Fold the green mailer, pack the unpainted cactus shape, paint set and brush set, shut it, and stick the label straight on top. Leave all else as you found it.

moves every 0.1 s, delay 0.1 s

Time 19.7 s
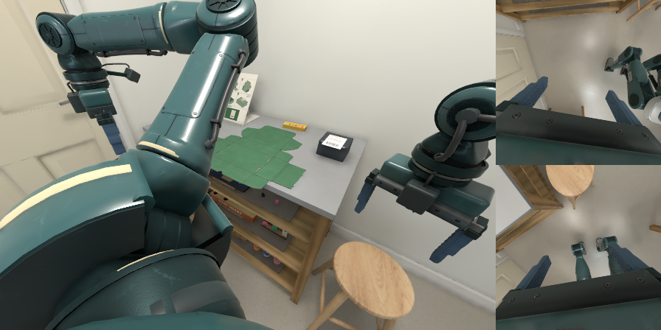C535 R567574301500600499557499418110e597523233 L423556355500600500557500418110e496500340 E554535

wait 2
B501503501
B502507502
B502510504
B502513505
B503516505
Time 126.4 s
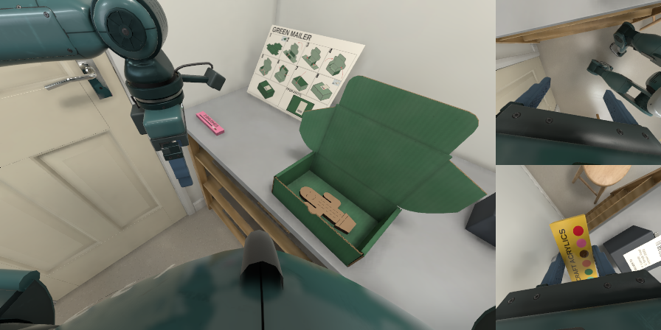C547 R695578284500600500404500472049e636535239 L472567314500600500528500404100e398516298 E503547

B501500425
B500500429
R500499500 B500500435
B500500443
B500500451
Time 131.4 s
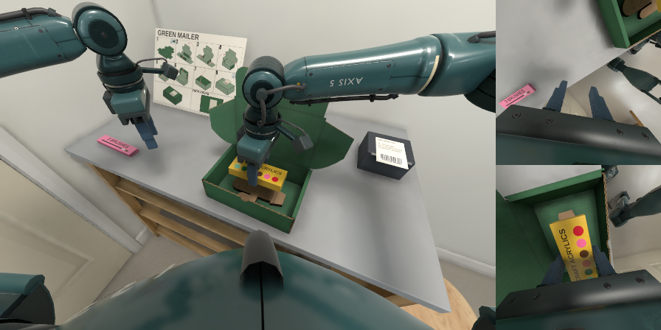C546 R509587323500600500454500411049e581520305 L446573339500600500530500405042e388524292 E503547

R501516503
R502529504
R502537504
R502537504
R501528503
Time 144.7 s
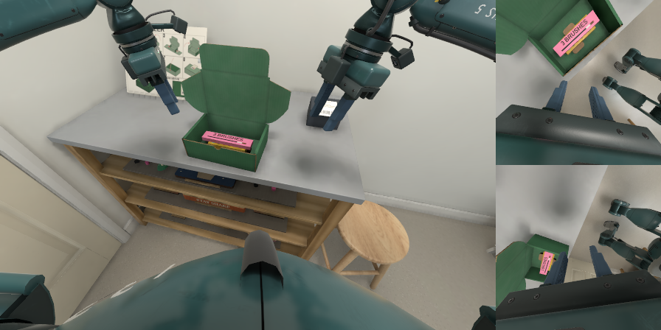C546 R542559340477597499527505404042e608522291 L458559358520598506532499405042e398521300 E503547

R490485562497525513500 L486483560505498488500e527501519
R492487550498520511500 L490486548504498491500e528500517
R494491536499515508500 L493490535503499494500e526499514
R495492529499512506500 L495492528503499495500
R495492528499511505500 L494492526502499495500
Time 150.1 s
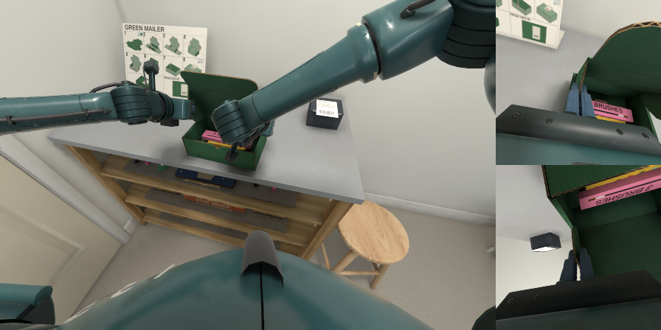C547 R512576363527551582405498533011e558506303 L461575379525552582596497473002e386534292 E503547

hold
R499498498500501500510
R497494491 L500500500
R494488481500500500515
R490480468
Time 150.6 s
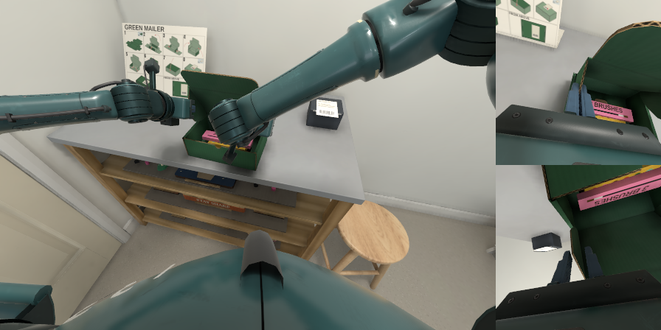C547 R511574361528551581406498533030e558505303 L462575379525552582596498472002e387533292 E503547

R489477463498499503500e501480488
R497486477492498516500
R507496495486497530500
R513502505482496537500
R513501505482495538500e581526490
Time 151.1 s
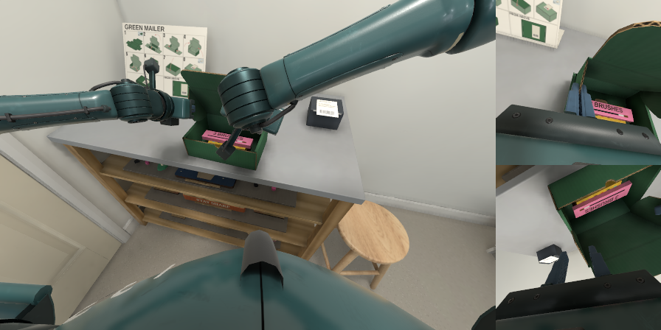C546 R509567350512564576407480532039e570500299 L462574379525552582596498472002e387533292 E503547

R511499504483495538500e573531484
R511498503483495537500e564536481
R511498503482494537500e555540479
R512495503483495538500
R512493504483495538500
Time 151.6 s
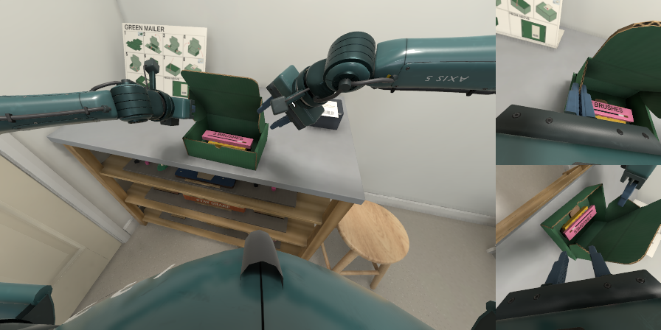C547 R515567352450572548440431541039e606517291 L461574379525552582596498472002e387533292 E503547

R513492505483495537500
R514492505483495537500
R514492504483495537500
R515491504483495538500
R516489504483495538500
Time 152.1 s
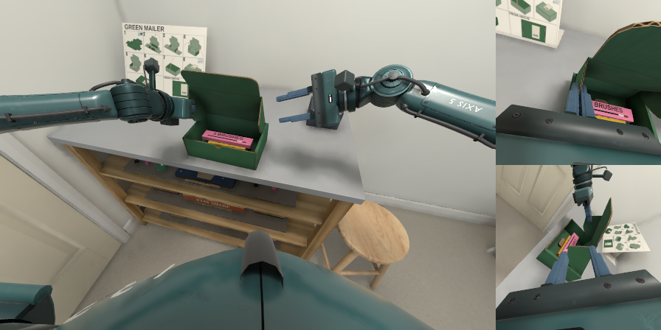C547 R522563354412539527484421559039e619545282 L462574379525552582596498472002e387533292 E503547

R517489504483494539500
R511488505484494537500
R488486507487496528500
R469485507492497518500
R474490504496498508500
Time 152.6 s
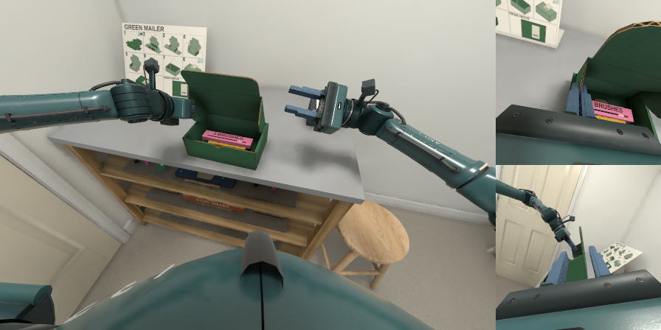C547 R527557357403483517524444579039e614568281 L461574379525552582596498472002e386533292 E503547

hold
hold
hold
hold
R497499500
R485495505
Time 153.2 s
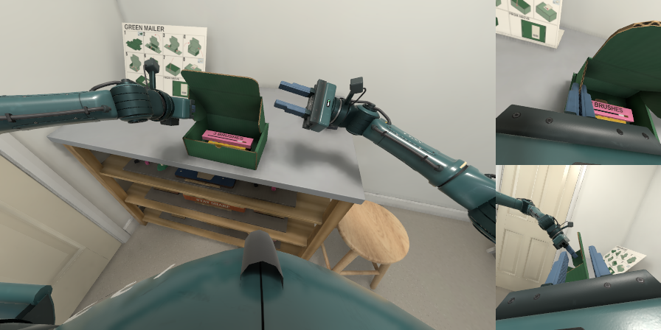C547 R520554358404477516526449582039e610570284 L462574379525552582596498472002e387533292 E503547

R472491510499499501488
R467491510
R470493506499500500464
R482495503
R493498501 L500500500501500500514
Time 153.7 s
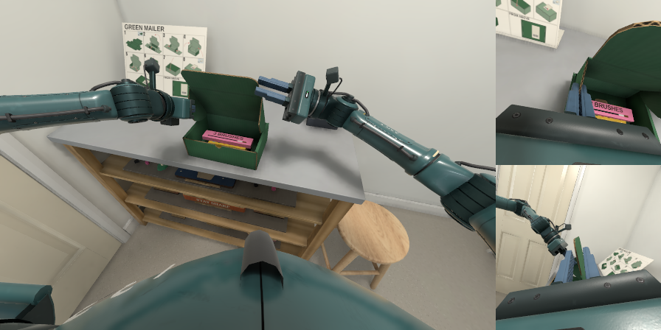C547 R508551362404476515526450582019e602569291 L462574379525552582596498472002e387533292 E503547

R499500501
hold
hold
L500499498500500500510
L498494490
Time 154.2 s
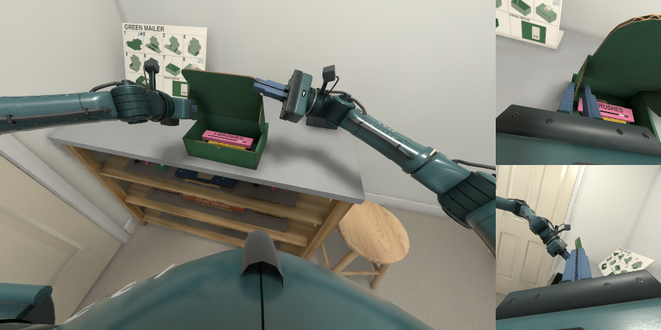C547 R506550362404476516526450582002e601569292 L462574379525551582596498472020e386534292 E503547

R499501499502500500500 L493487481500500500515e490492486
R498503496509500497500 L485482473
R497506492518500495500 L480479471499501501535
R496510489524500493500 L479481481495509506500e483487470
R496512488526500492500 L481485495491517510500
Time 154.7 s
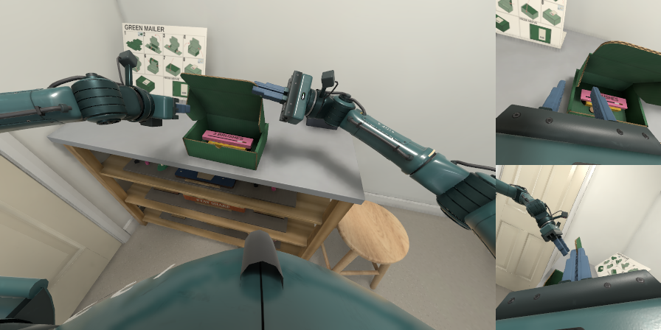C546 R506551361403478513524439575002e601570292 L456568369525552582596499472048e380531283 E503547

R496513489528500492500 L483486503490521512500
R496515489531500491500 L484487503490523514500
R496517489533500490500 L485486502489524515500
R496520489536500489500 L492488500488526515514
R496525489543500487500 L505490498486530517500
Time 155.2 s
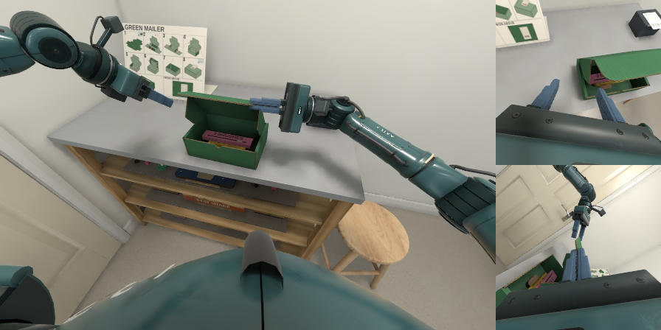C546 R503559354400492503509404528002e601571291 L446559368537573557575512435070e378524278 E503547

R497530490548501485500 L518493497485533519500
R498531494550501485500 L530496497485534520500
R500530498551500485500 L535498496485533520500e552479545
R501528502550500485500 L536499496485532520500e560480542
R501522501537500488500 L536499497485532520500e568485539
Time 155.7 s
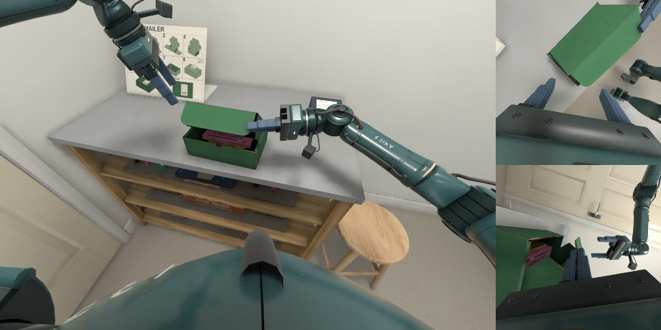C546 R502574350401516507483419444002e602574288 L458556366528595513521507402084e397514296 E503547

R499510495504500499500 L538499497485533520500e575492535
R497498489475500508500 L540504495487529518500e574498528
R497492489463500511500 L545515493491521513500e562505519
R498491491467500510500 L548525491495512508500
R499495495481500506500 L548532489498505503500
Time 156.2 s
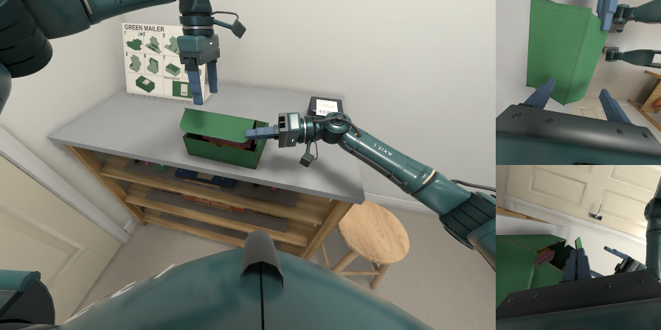C547 R501576347401512505487410458002e603576286 L480560363497599484473484405084e433511312 E503547

L540533490500501501500
L521530495
L507522499
L500511500e498502500
R500500500 L499503500
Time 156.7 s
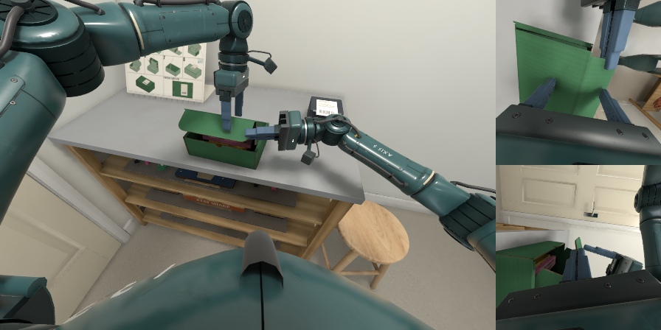C547 R501575346400509504490406468002e603577286 L494575360494598483471482406084e443519316 E503547

hold
hold
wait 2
L500499500
hold
hold
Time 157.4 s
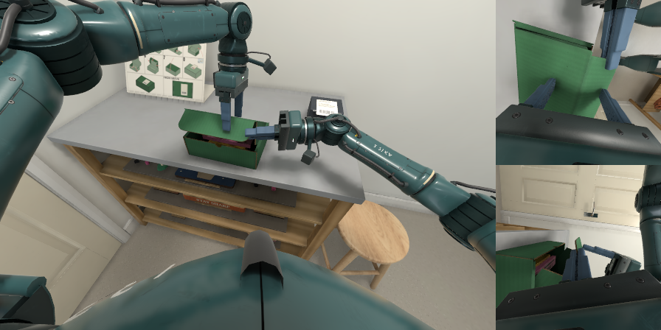C547 R501575346400509504490406468002e603577286 L493575360495598483471482406084e443518315 E503547

hold
R500500500500499500512
hold
hold
hold
R506500500
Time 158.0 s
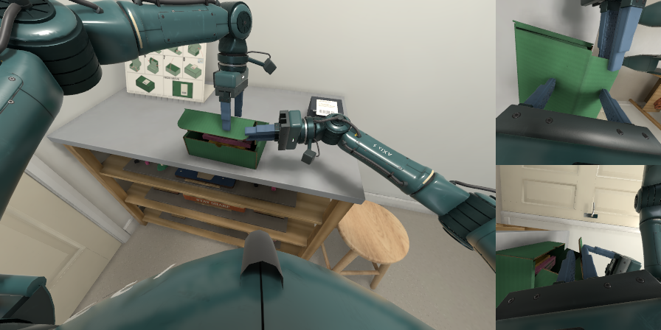C547 R501575346400509503490406468014e603576286 L493574360495598483471482406084e443518315 E503547

R520498499
R530501505498504498493
R527509517493511495500
R517519529488517492490
R508528537485520491500
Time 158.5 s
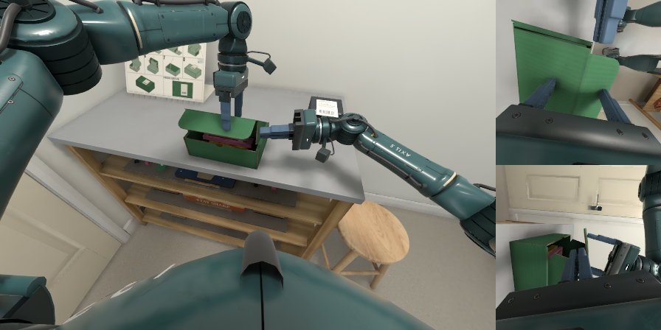C546 R511578350402514513483405475000e608574282 L493574360495598483471482406084e443518316 E503547

R503530535487518492500
R500524522493510496500
R500516510 L500500501
R500510503 L500500503500501500500
R500506500 L501502504503501499497
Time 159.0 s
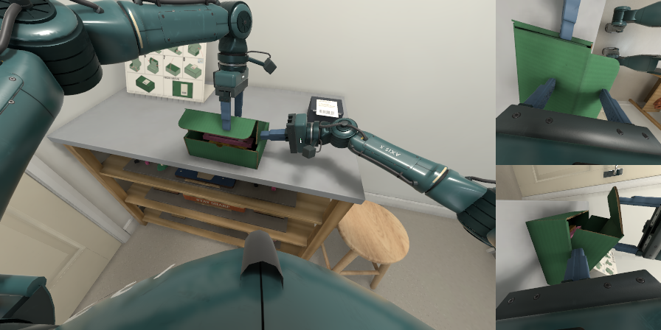C547 R513589362408526529472404494000e607572285 L493574360495598483471482406084e443518315 E503547

L501505504511500497500
R500504500500500499500 L500508504518500495493
L500509504520500494500
L501509505519500494492e472491492
L501508506518500495500e478491492
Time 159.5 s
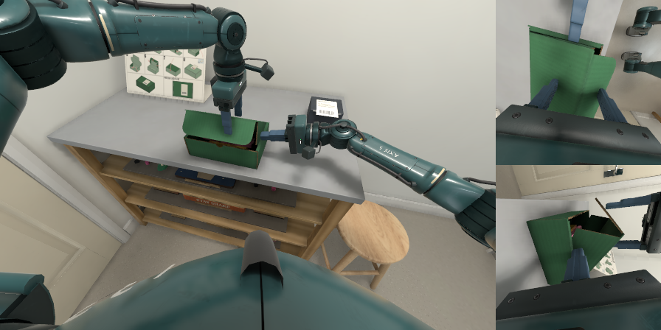C546 R513590363408525529472404494000e607572285 L494577362502600507470508405070e434516314 E503547

L501507506517500495491e482493493
L501507506516500495500
L501507504514500495490
L500508503512500496500
L500509500509500498497
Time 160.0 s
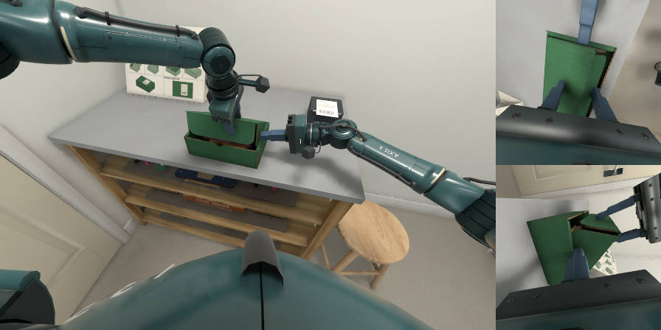C546 R513590363408525530472404494000e607572285 L494579363511594533472535410051e424512311 E503547

L499510499508500498500
L499511498507500498500
L499510497505500499500
L499509498503500499500
hold
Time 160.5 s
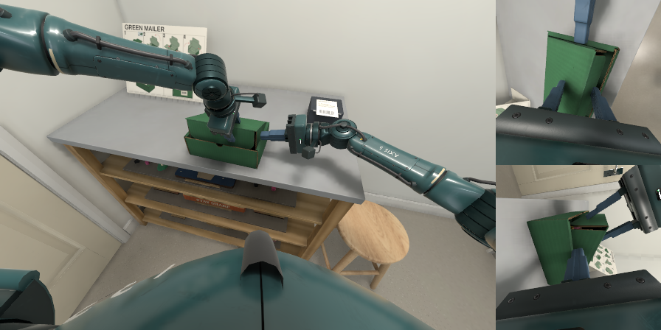C546 R513590363408525530472404494000e607572285 L494583362515587546474548417049e420512309 E503547

hold
L500502500
hold
L499502500493500503508
L498500497479499507500e514510509
L497499494467499510517
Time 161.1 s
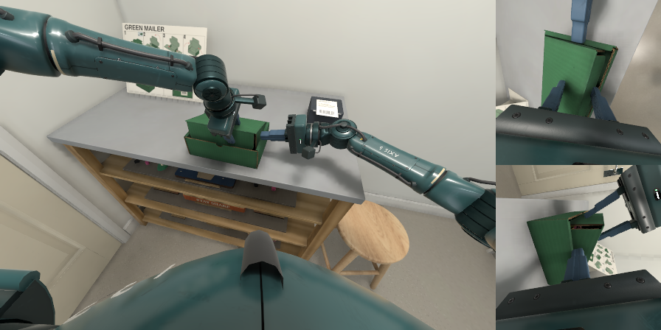C546 R513590363408525530472404494000e607572285 L494585362513590542473543414054e420513310 E503547

L498500492466500510500
L499502492472501508500
L500507493480501505500
R500501499 L500512495487501503500
R502495498 L500515497494500502500
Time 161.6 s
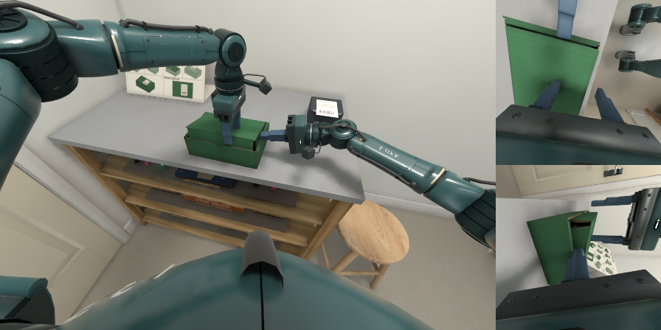C546 R513590363408525530472404494000e607572285 L493585358499600495470495405066e433520315 E503547

R507485495 L500514498
R517473489 L500512499
R519471487 L500509500
R512483492
R503495497 L500497500
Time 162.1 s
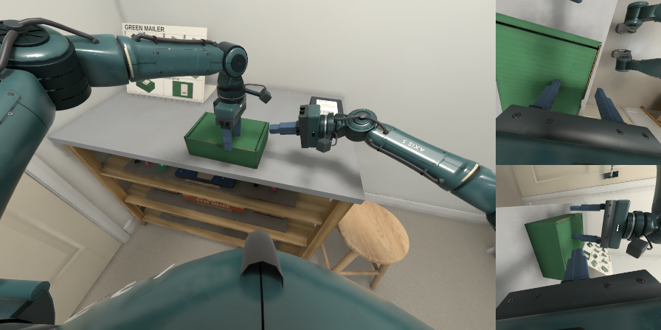C546 R519581359408526530471404494000e613567282 L493591358498600492470492405066e435524317 E503547

R500500500 L500481500e502488498
L500472500
L500480500
hold
L500500500
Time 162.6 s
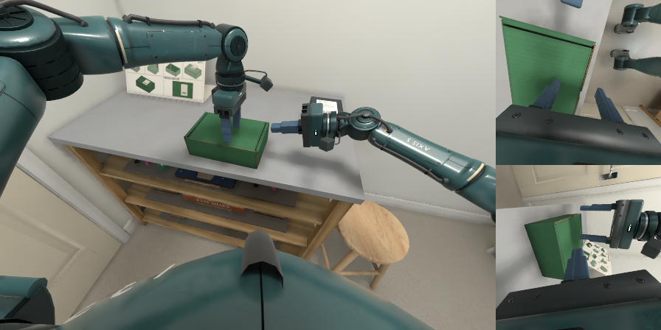C546 R519579358408526529471404494000e614566281 L493583358498600492470492405066e435520316 E503547

hold
R506501504499506500540 L497499504500494500470
R521504516497521500540 L490497514501480501500
R533506523495531501540 L484495520501470501500
R527503518496524501532 L487496515501475501500
